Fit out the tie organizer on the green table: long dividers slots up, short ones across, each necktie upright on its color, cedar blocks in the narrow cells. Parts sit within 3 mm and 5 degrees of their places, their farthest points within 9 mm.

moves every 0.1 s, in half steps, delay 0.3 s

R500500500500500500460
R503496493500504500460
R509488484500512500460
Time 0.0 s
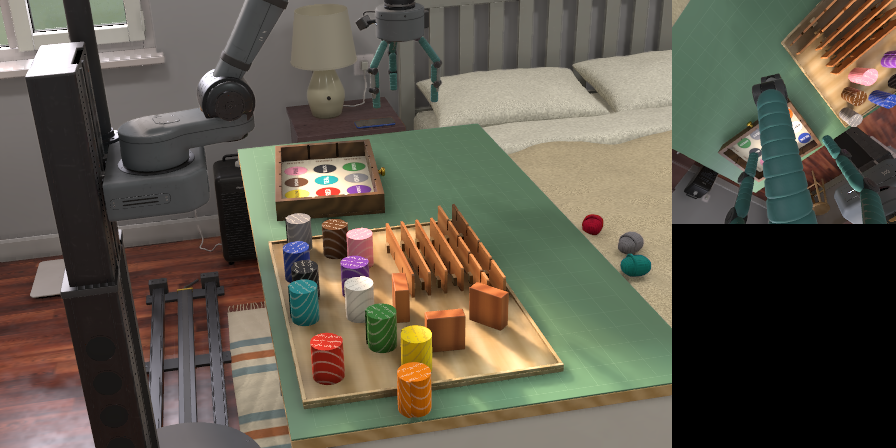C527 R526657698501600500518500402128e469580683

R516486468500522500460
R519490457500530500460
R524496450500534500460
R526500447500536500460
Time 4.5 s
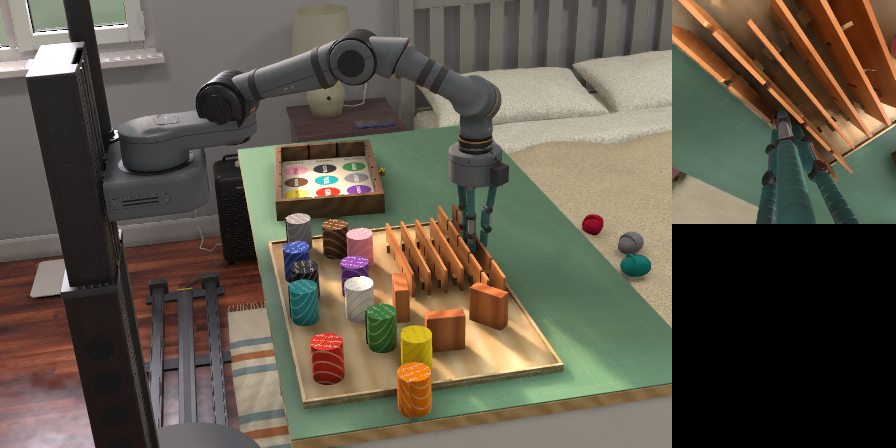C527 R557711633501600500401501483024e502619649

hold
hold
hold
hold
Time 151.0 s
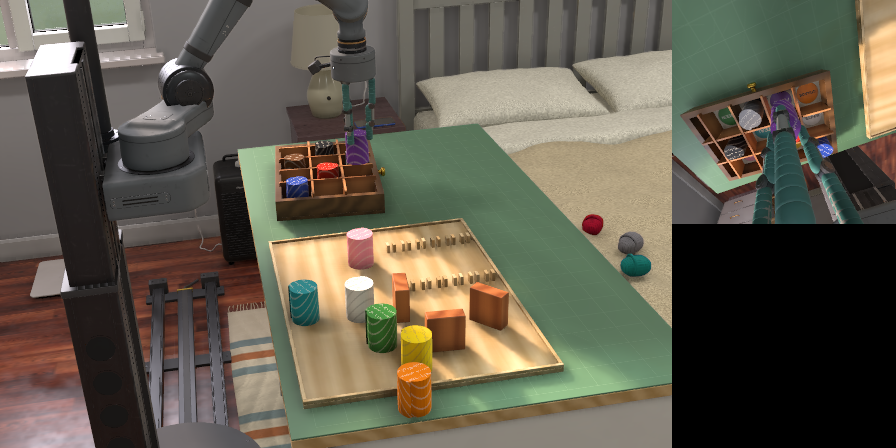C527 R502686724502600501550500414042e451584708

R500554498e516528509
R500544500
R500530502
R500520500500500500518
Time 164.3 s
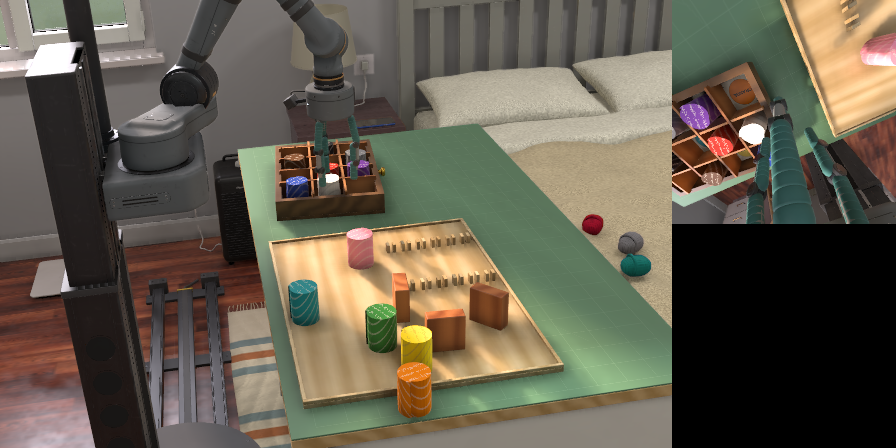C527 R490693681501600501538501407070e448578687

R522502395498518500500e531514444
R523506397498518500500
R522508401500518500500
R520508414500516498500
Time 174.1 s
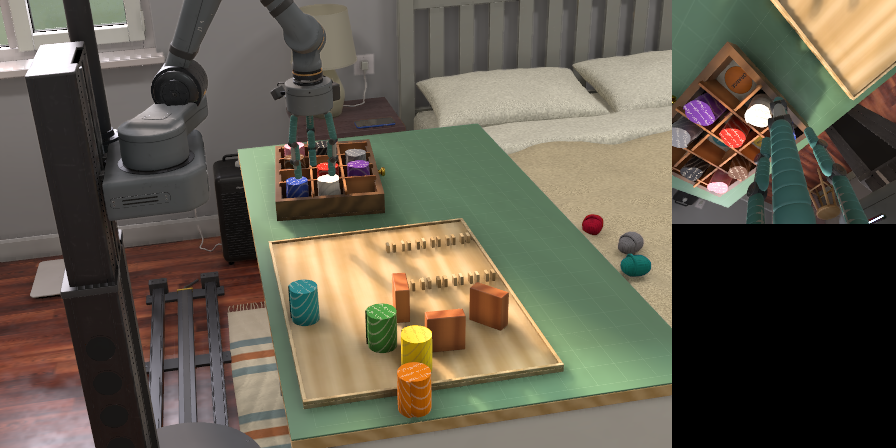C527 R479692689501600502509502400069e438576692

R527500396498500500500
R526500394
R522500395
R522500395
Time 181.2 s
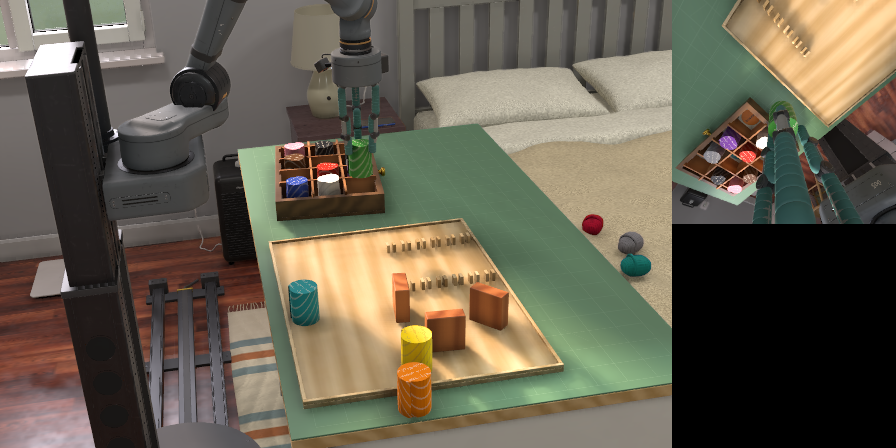C527 R503673681500600500509500400041e447577690

R495504610
R495506610
R495506611
R495506611
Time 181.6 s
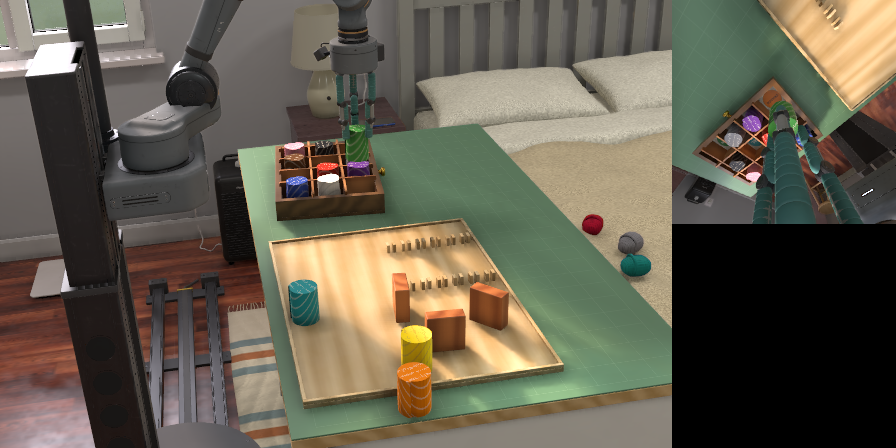C527 R502673706500600500509500400041e447578700

R497510609
R496512607
R496514607
R496518603e506538556
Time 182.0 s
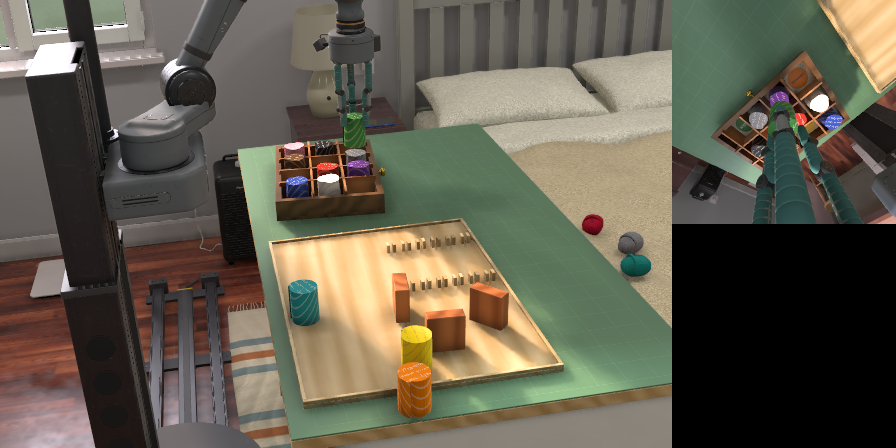C527 R500675730500600500509500400041e449583711

R497524589
R497526570
R503528540
R503526516
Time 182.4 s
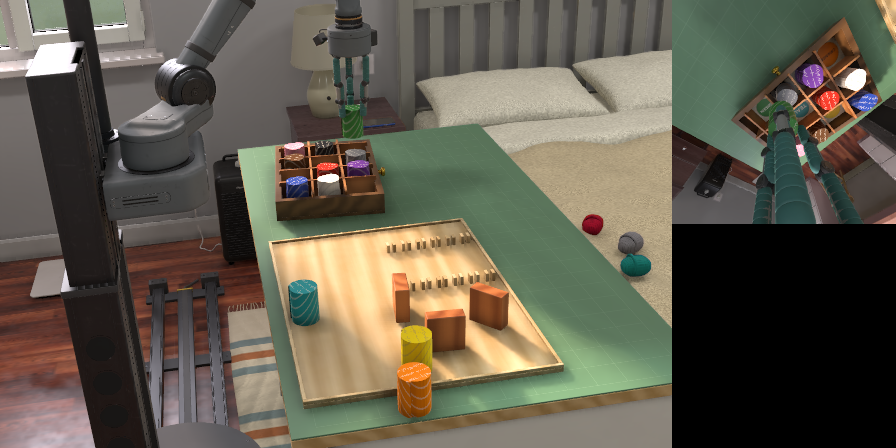C527 R499679753500600500509500400041e451591724

R503516503
hold
hold
hold
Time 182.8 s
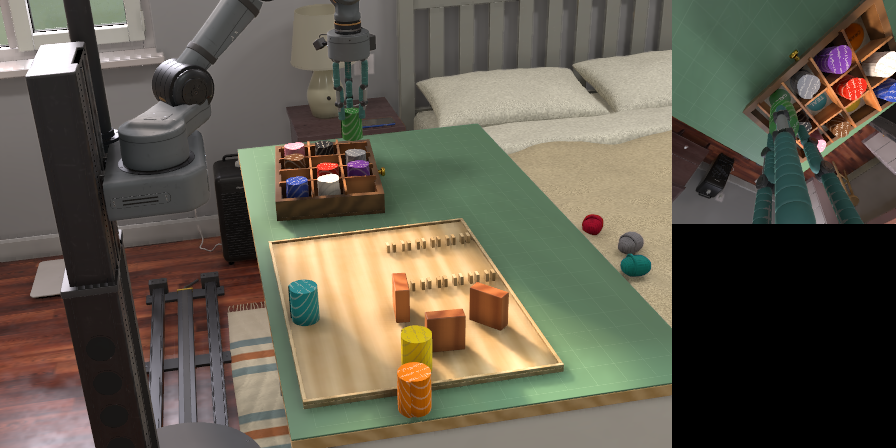C527 R499684762500600501509501400041e453595728

hold
R500522500500500498500
R500544500
R500558500
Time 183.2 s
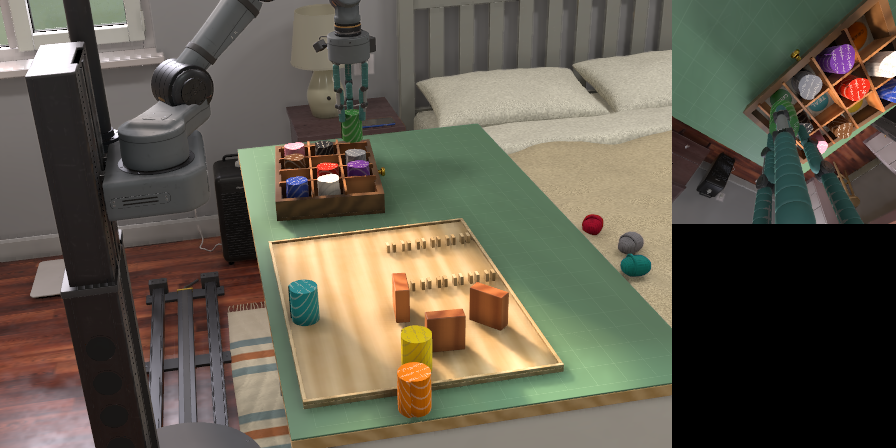C527 R499685762500600501509501400041e453594728

R502560500
R500554498
R500542500
R500528500
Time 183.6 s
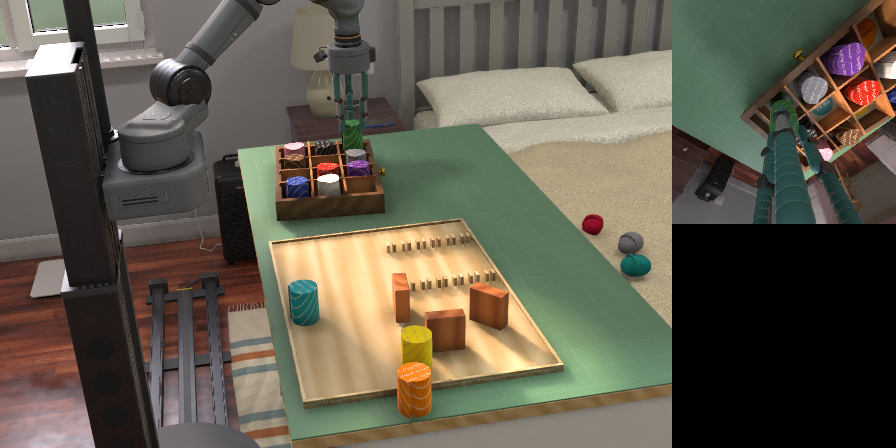C527 R499695762501600501509501400041e454599730

R500520500500500500518
R500510500
hold
hold
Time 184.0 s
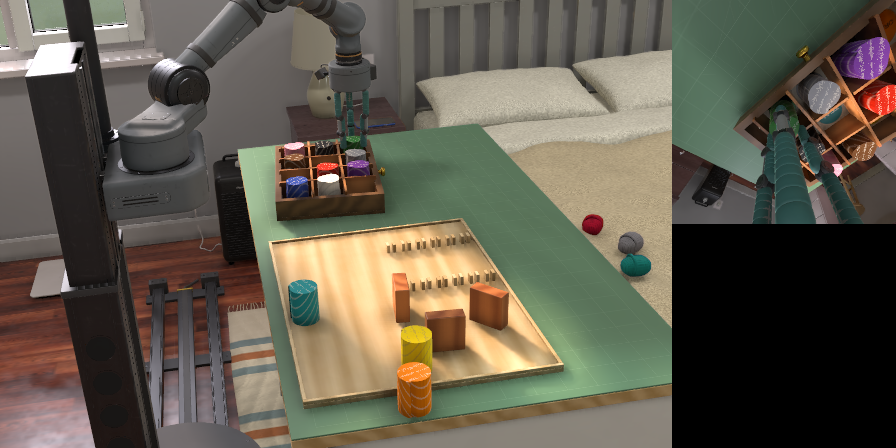C527 R500703761501600501509501400041e456602731

hold
hold
hold
hold
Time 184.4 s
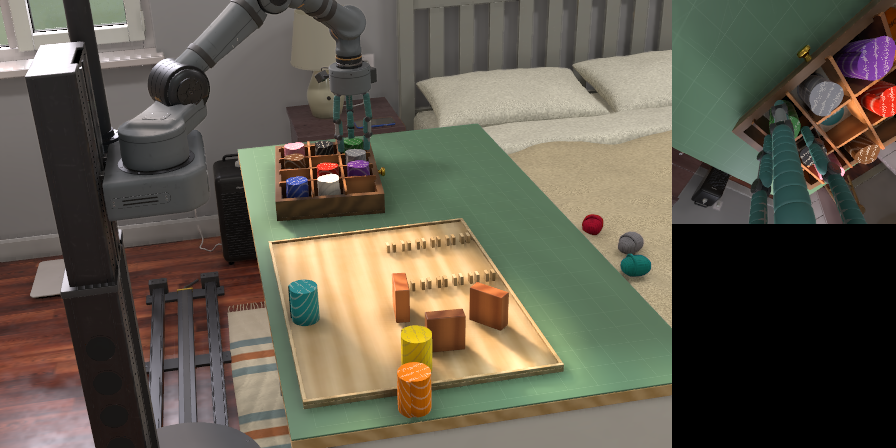C527 R499704762501600501509501400059e456602731

R500478500
R499456496500500500510
R498456480
R493470459500502500500
R489482431500504500500
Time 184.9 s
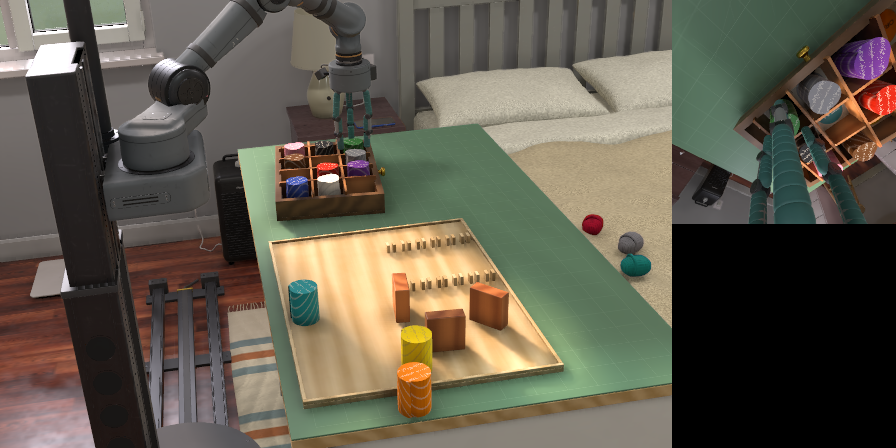C527 R500699761501600501509501400060e455599730

R486488407
R486492395498504502500
R485496393498506502500e480472447
R485498393
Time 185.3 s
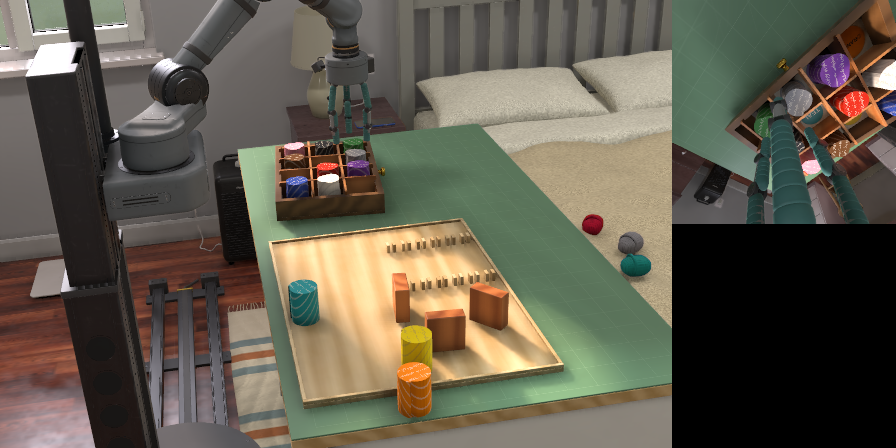C527 R497694747502600501508501400069e451591721

R484496395498504500500
R485496393498506500500
R485498393
R485500393498504502500
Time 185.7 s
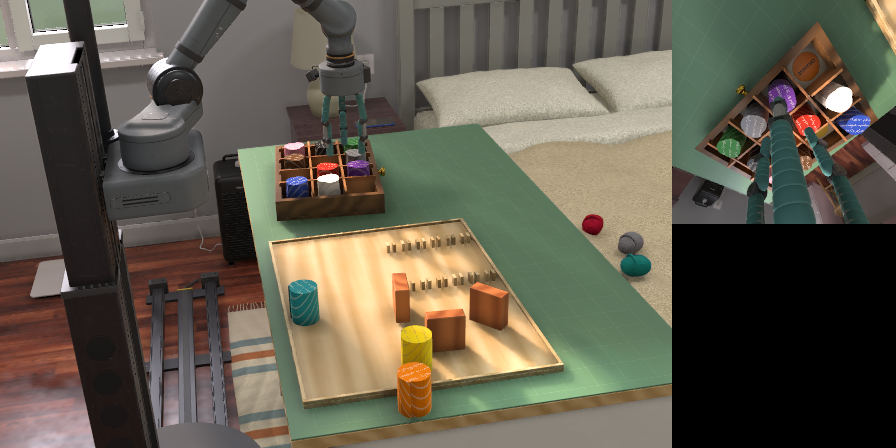C527 R494693724502600501504501400069e447585709

R485498393498504502500
R487498392498506502500
R486500395
R486500395498504500500
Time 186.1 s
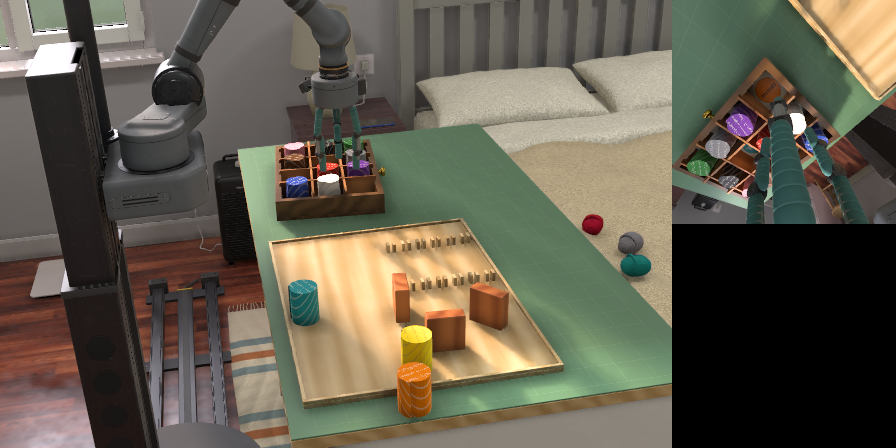C527 R490693700501600502501502400069e445580697

R487500394498506500500
R485500393e504500452
R485500393498504500500e504504452
R486500395498506500500e510502451
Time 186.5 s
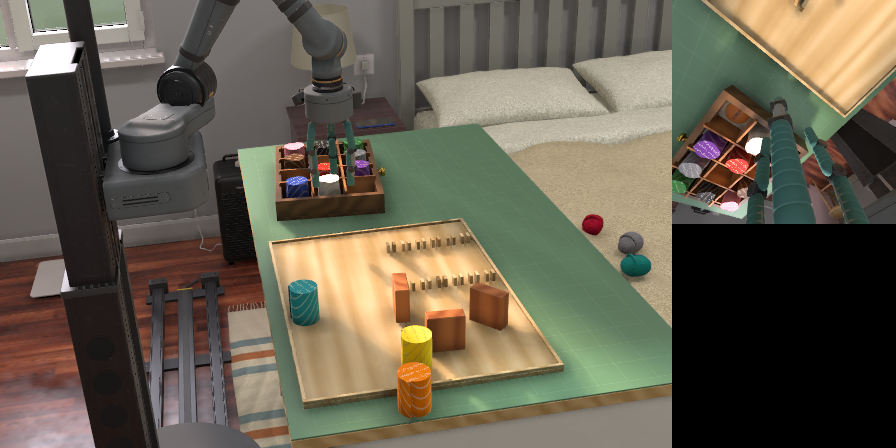C527 R487693676501600501497501400069e445578686

R487500394e515504446
R487502392498504502500e511506446
R485502393498506500500
R486500395498506500500
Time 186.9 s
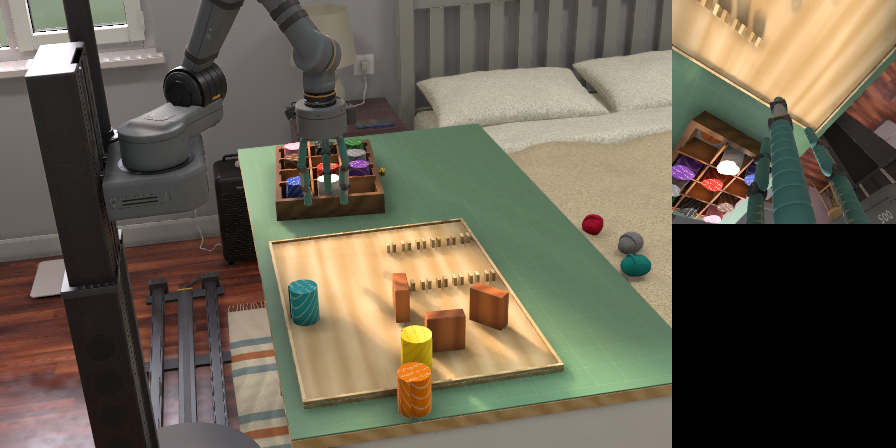C527 R484693653501600501494501400069e446579675

R487502394498504500500
R487504392498504500500
R487502392498504500500
R487502394498504500500
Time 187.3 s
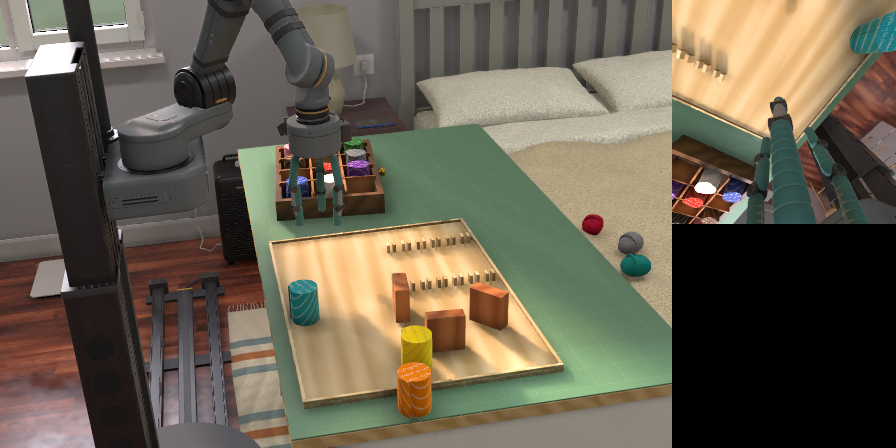C527 R480693629501600501490501400069e449581661

R486504395498506500500
R486504395
R486506399500504498500
R489506412500504498500
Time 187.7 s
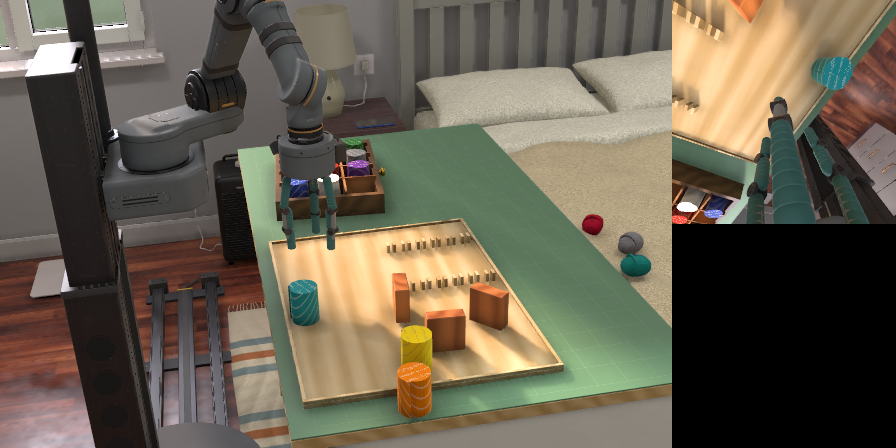C527 R477694605500600501487501401069e453584645

R491508428498504500500
R494512452
R496514474
R500508490
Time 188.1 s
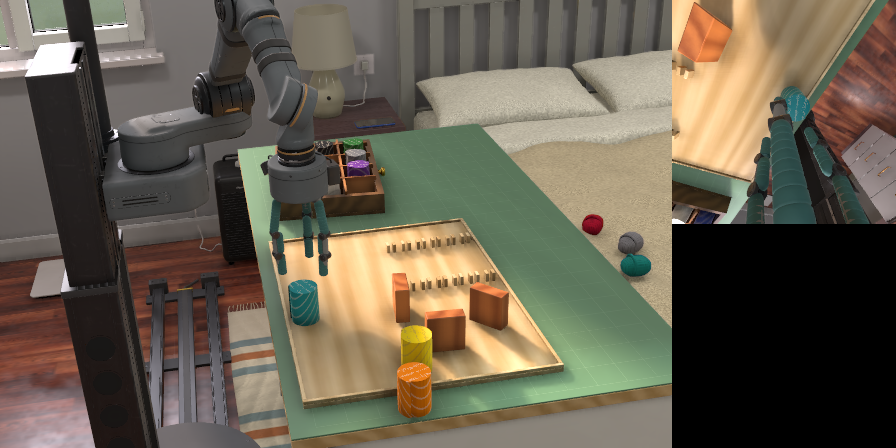C527 R474695586500600501484501401069e454589631

R500502498
hold
hold
hold
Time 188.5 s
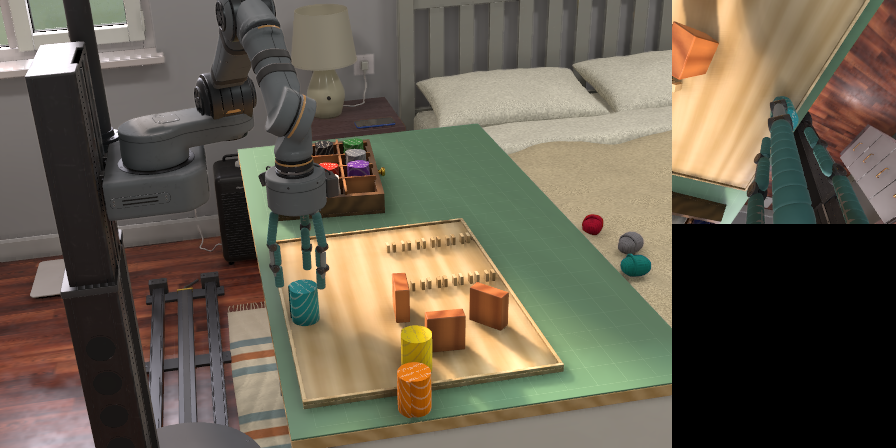C527 R474697582500600500484500401069e455591628

R502518500
R502534500
R500534500
R500526500
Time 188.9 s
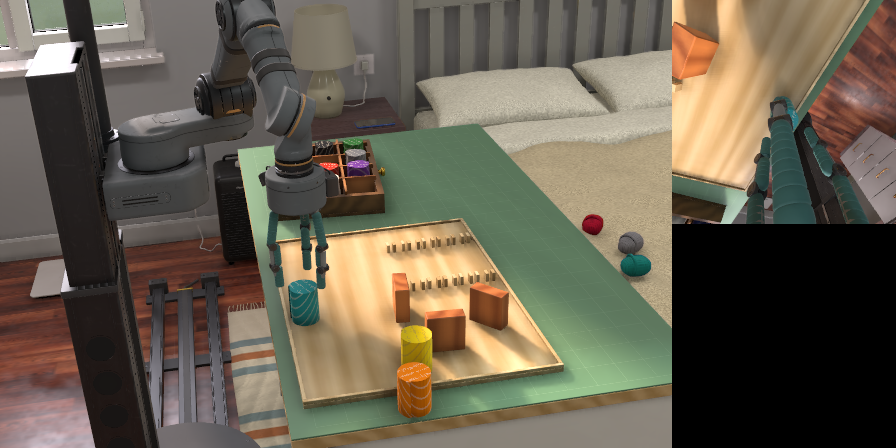C527 R474699582500600500484500401069e455591627

R500514502
R500506502
hold
R500500500500500498472
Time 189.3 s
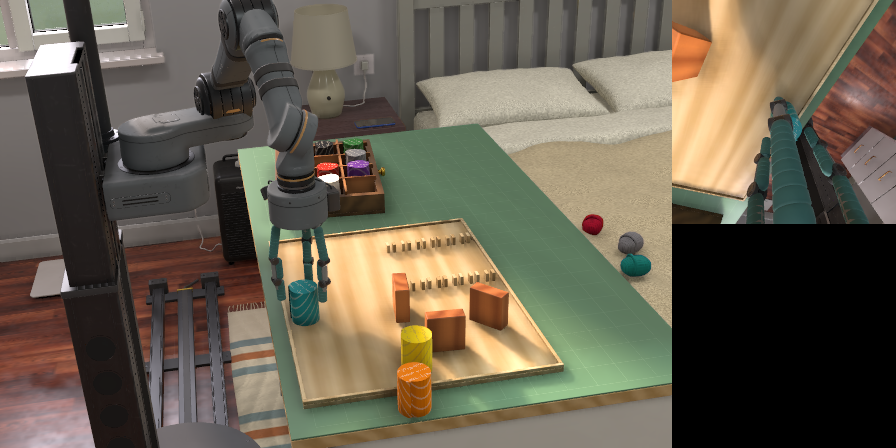C527 R474704582500600500484500401069e456594625

hold
hold
hold
hold
